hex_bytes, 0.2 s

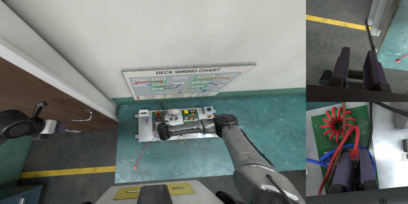R 62 799 147, -3 85 53, 100 0 6, 13. L -458 513 55, 0 100 0, 100 0 7, 24. Base. Head -4 69. Camera 851, 0 93 36, 100 0 0

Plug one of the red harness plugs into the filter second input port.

800800800800800800B46800800800800800800BE9800800800800800
